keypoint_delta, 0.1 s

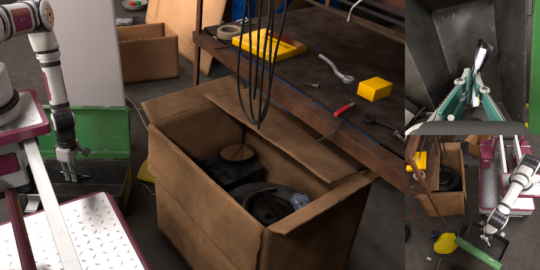R -485 1000 1201, -4 100 0, 22 1 98, 7. Camera 1129, 0 56 83, 100 0 0

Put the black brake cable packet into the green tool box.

R500544499501499505499499496
